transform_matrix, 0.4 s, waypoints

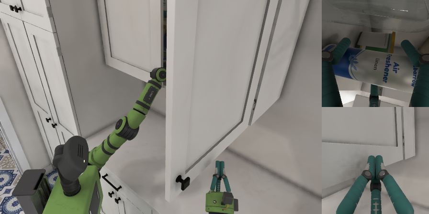R 601 -107 505, 14 84 52, 84 -38 39, 2. L 630 398 575, 92 32 -22, 2 53 85, 95. Camera 393 -653 1089, 3 84 -55, 100 -3 0
right matrix: -0.522 0.842 0.140 0.601 -0.381 -0.377 0.844 -0.107 0.763 0.387 0.517 0.505; gripper: 0.002
left matrix: -0.387 0.016 0.922 0.630 0.786 0.529 0.321 0.398 -0.483 0.848 -0.217 0.575; gripper: 0.095

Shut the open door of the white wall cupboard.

right gripper: 0.000
left matrix: -0.389 0.017 0.921 0.618 0.786 0.528 0.322 0.394 -0.481 0.849 -0.219 0.581; gripper: 0.097
